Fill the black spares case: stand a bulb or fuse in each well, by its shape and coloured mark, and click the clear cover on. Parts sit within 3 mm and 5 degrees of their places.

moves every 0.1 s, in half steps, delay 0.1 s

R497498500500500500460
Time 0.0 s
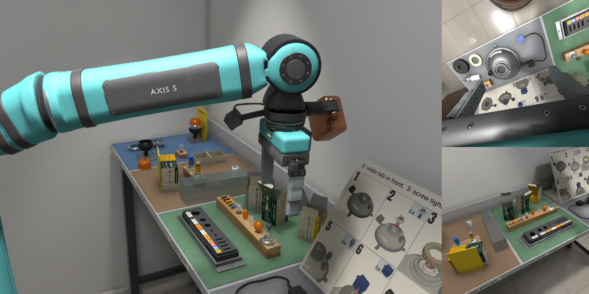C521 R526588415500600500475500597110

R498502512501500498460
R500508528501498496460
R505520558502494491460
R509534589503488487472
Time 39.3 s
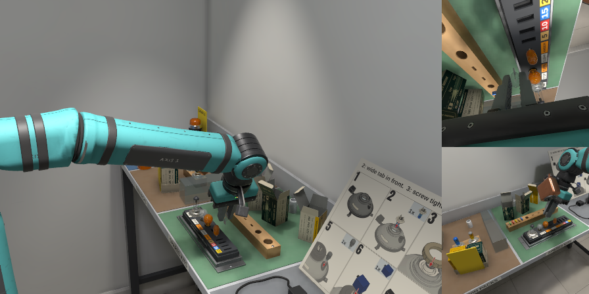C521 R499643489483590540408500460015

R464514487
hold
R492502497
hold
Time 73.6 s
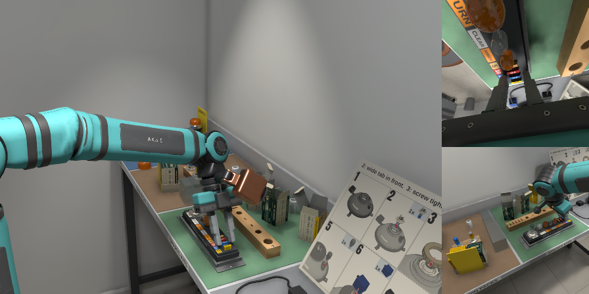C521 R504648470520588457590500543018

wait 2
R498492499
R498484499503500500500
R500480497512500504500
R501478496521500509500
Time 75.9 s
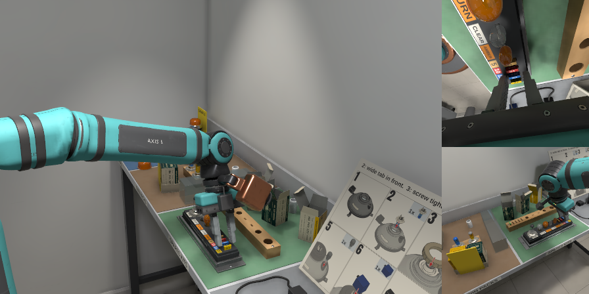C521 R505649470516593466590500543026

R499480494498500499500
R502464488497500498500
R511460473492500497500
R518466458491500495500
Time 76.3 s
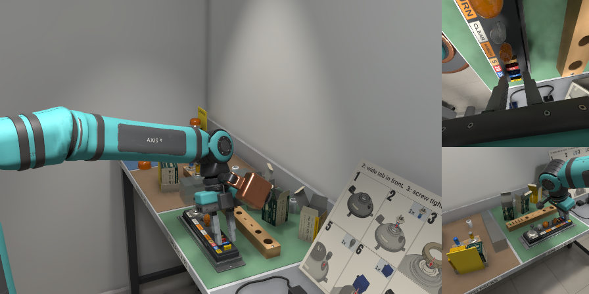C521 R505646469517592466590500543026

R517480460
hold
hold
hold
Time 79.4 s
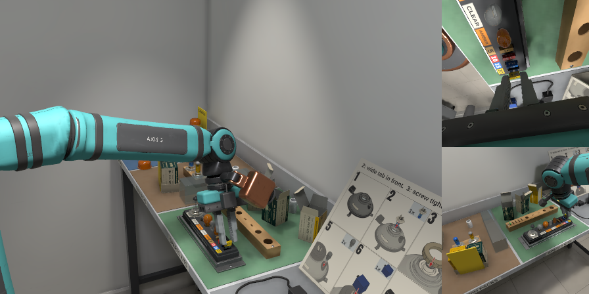C521 R506646466516592465590500543018

R498520499
R498522499
hold
hold
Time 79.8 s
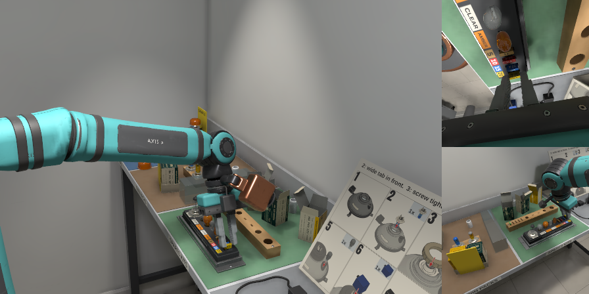C521 R506648466516592465590500543018

hold
hold
hold
R497498498500500500510
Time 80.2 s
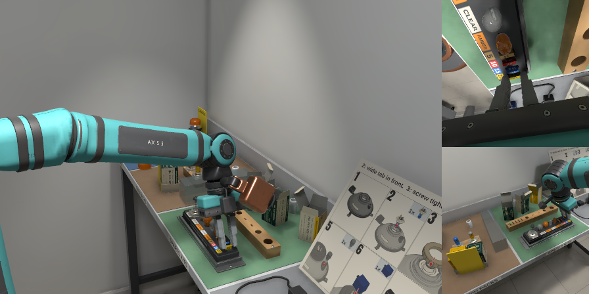C521 R506649466517592465590500543018

R497498498500500500508
hold
R498498499
R498496499
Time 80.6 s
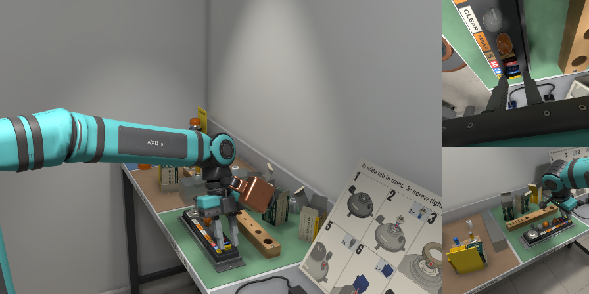C521 R506649466516592465590500543026

R498486499
R501472496498500499500
R504464488494500498500
R509462479492500497500
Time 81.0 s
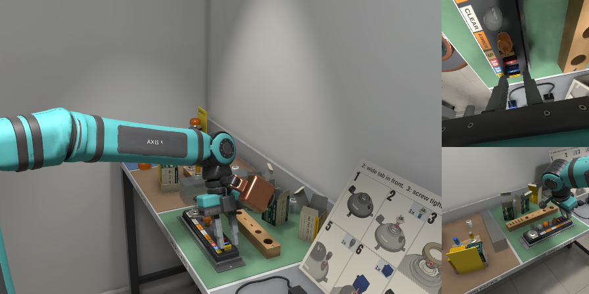C521 R506646466517592465590500543026

R508472481492500497500
R504484485
hold
hold
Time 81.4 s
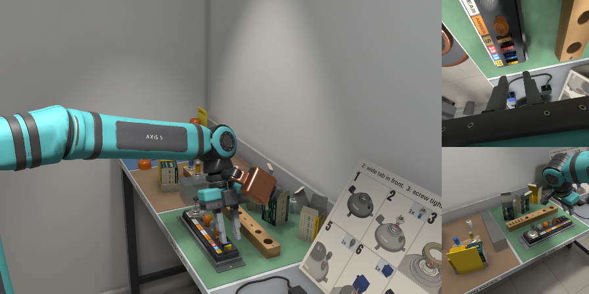C521 R508643464518591462590500543026

hold
R493502512506500502500
R487508523511500506500
R482518532517500508500
R482526532518500509500
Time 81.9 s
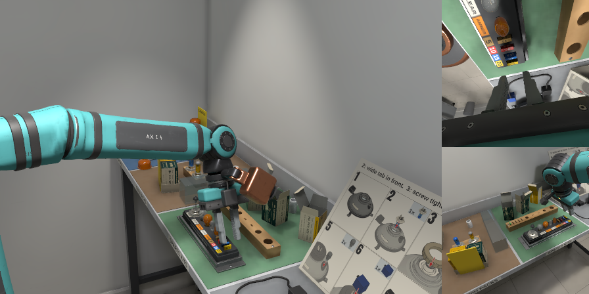C521 R506644466516592465590500543026

R487528523
R492522514
R496514505504500501500
hold
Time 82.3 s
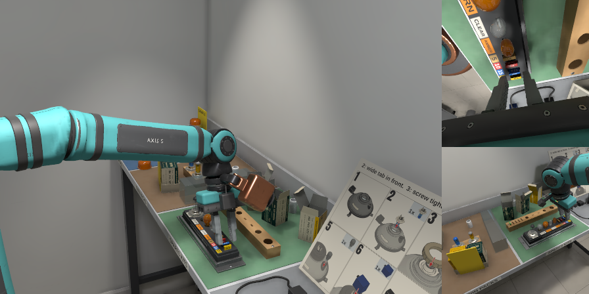C521 R505648469513595470590501543026

hold
hold
R498498499500500500488
hold
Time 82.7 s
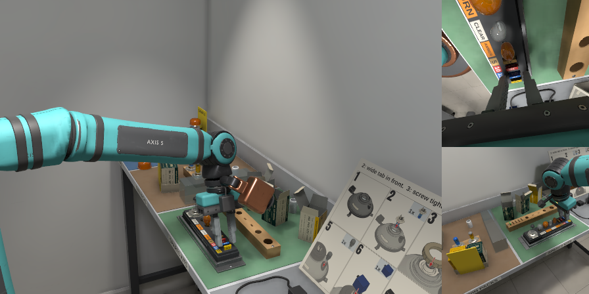C521 R505648469513595471590500543026

hold
hold
R498496499
R500492497
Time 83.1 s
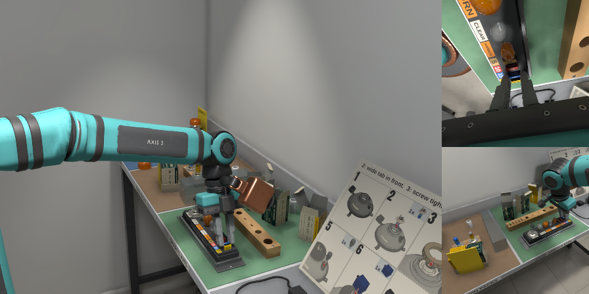C521 R505648469513595471590501543018

R500486497498500499500
R500482497489500494500
R497482500477500487500
R498484503467500484500
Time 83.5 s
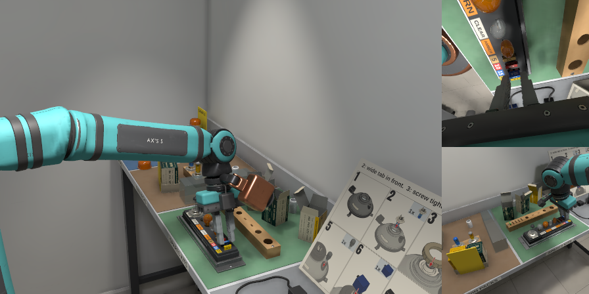C521 R505646469515593467590500543018

R496486505464500481500
R498490503472500488500
hold
hold
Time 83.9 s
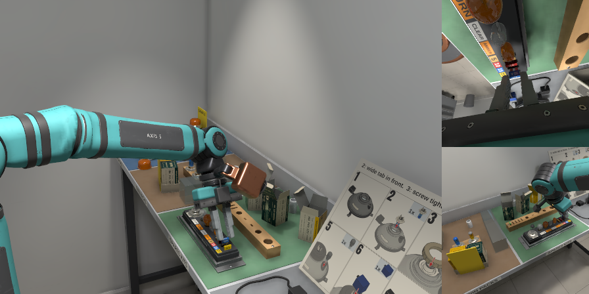C521 R505645470523585453590500543018

hold
hold
R498510499
R498520499
R498522499
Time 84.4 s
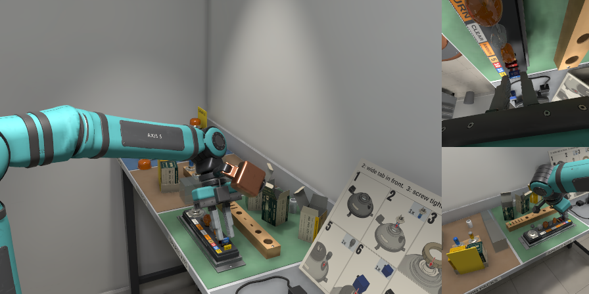C521 R505646470523585452590500543018

hold
hold
hold
hold
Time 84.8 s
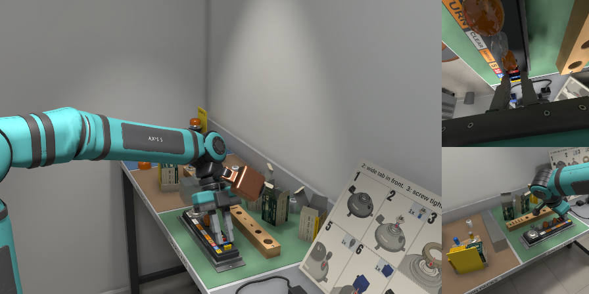C521 R505648470522585452590501543018

R500498497500500500510
R500498497500500500508
hold
hold
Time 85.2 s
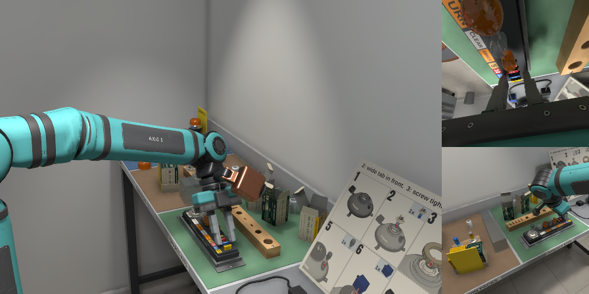C521 R505648470522585452590501543026

R497494498
R499480494504500501500
R502464488509500502500
R511462470516500505500
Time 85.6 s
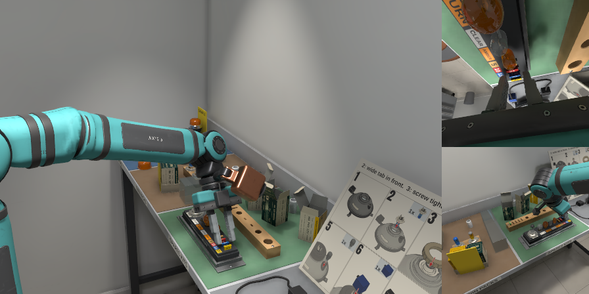C521 R505646469522586453590501543026

R518470455521500509500
R518484458518500509500
hold
hold
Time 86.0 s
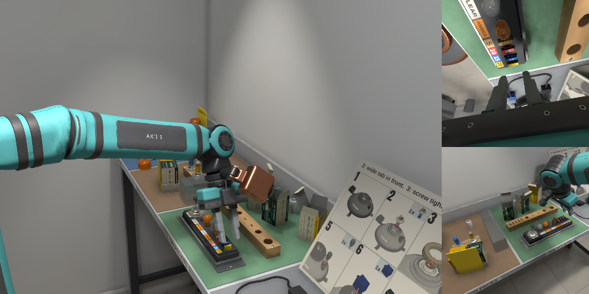C521 R508643464518591462590501543026

hold
hold
R490500515498500499500
R481506534497500498500
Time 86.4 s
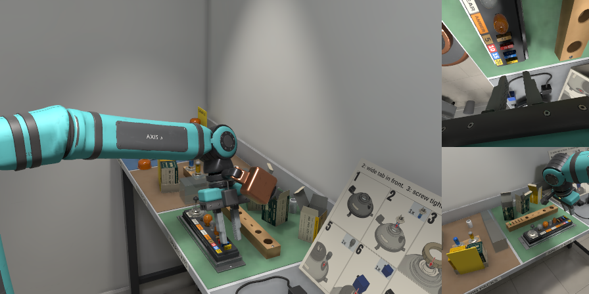C521 R507643464518591462590500543026

R473516553494500495500
R470524560492500497500
R476528547
R485526529
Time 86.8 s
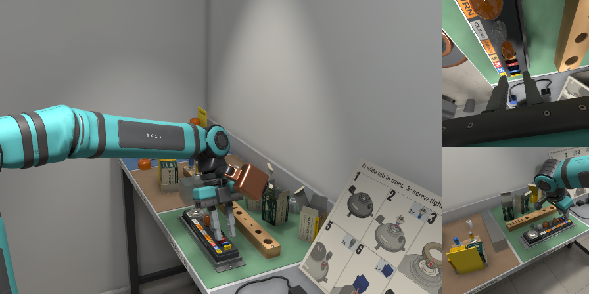C521 R504646472520589458590500543026

R493518509
R497508500500500500500
hold
hold
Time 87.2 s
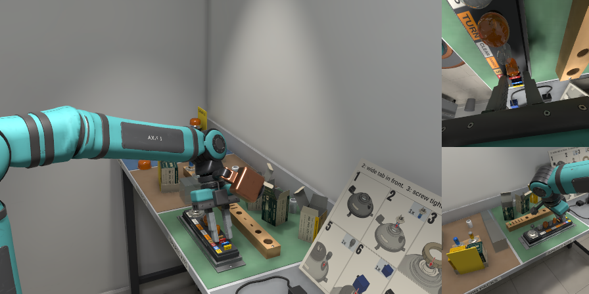C521 R503648473519589458590501543026

R498498499500500500488
hold
hold
hold
R498496499
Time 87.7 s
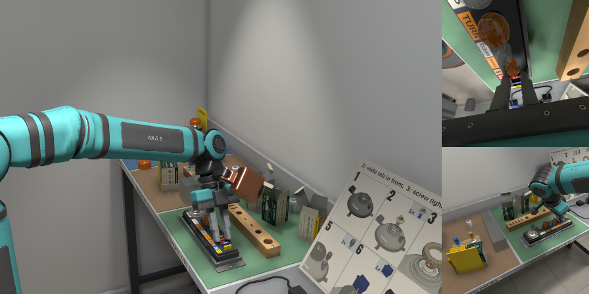C521 R503649473519589458590501543018

R498490499
R498484499503500500500
R500480497510500503500
R501480496518500506500
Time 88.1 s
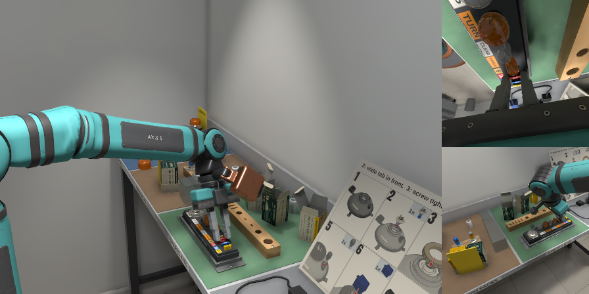C521 R503647474519589459590500543018

R501484496517500508500
hold
hold
hold
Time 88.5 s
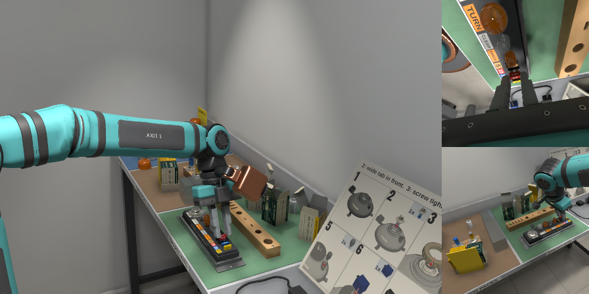C521 R503645473516592465590500543018

hold
R497510498
R497522498
R497522498
R498514499
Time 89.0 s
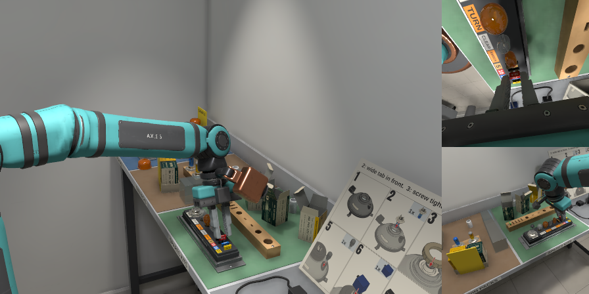C521 R503648473516592465590500543018

hold
hold
hold
R498498499500500500510
R498498499500500500508
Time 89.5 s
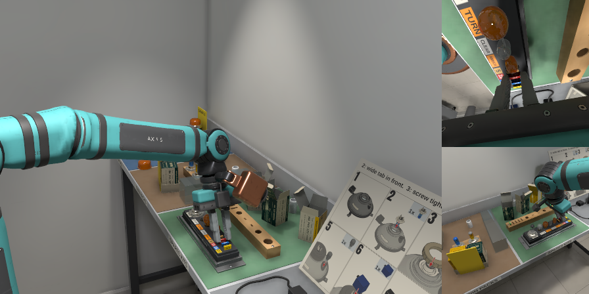C521 R503649473516592465590501543018

hold
hold
R500492497
R500480497
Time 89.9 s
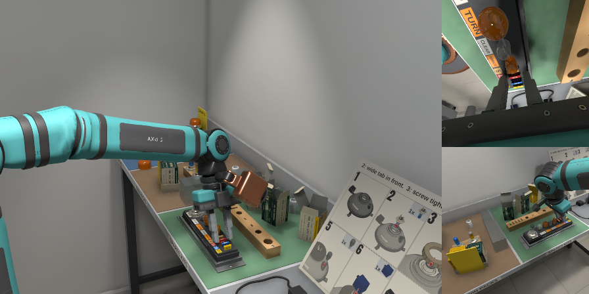C521 R503649473516592465590501543026

R505470484498500499500
R514464463497500498500
R522468446494500495500
R524478440494500495500
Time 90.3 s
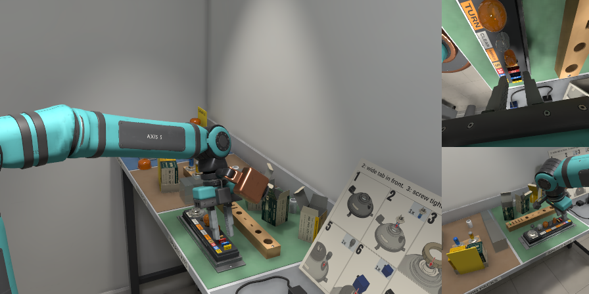C521 R504645471516592464590501543026

R520486452
hold
hold
hold
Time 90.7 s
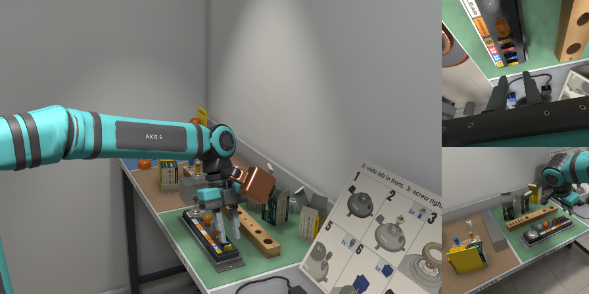C521 R507643464518591462590500543026

hold
R493512509494500498500
R488524521491500495500
R488534521
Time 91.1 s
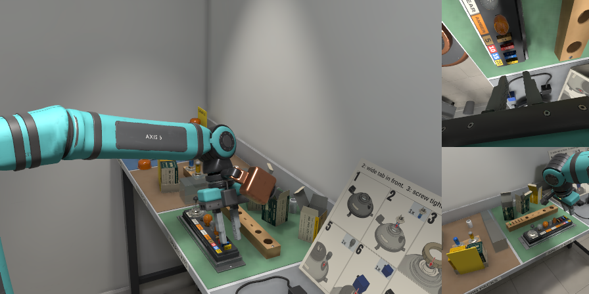C521 R507644465519590460590500543026

R490532515494500498500
R496520505
hold
hold
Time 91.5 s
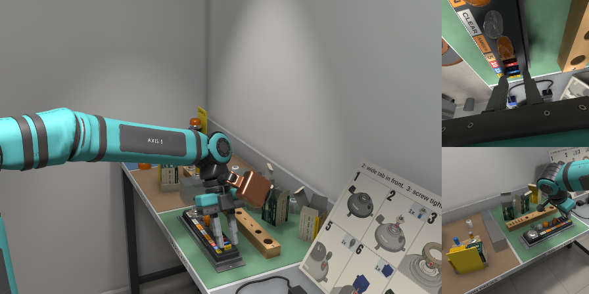C521 R506648467520589458590500543026

hold
hold
R498498499500500500488
hold
hold
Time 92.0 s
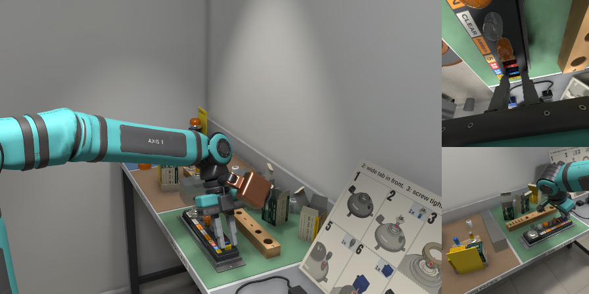C521 R506648467520589458590500543019

hold
R498494499
R498488499
R498482499506500502500
R498480496515500507500
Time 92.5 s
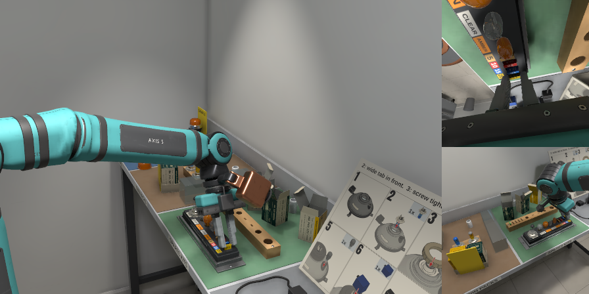C521 R506648467519589458590501543018

R499482494519500508500
R501486496518500506500
hold
hold
